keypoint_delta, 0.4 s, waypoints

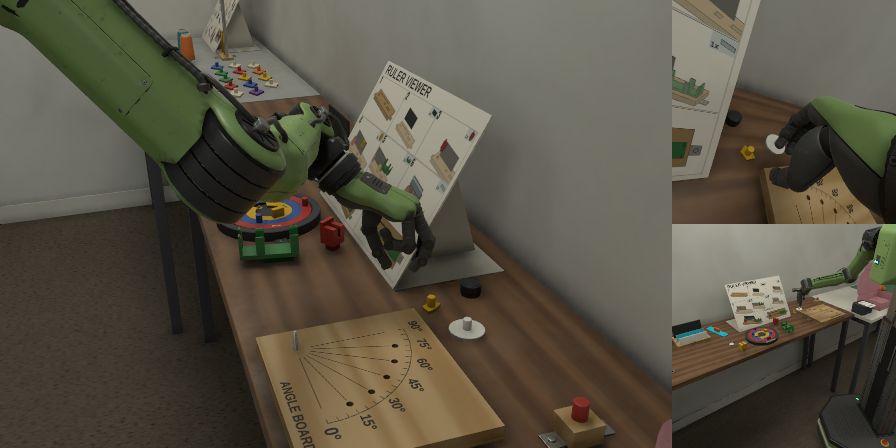R 79 455 863, 15 99 -6, 94 -16 -29, 26, tips 15 26 124, 24 67 125, 6 67 125, -10 40 66. Base. Camera 548, -1 42 91, 100 2 0

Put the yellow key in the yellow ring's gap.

R546509517495501501504500497t500500500i500500500m500500500r500500500 B500500500
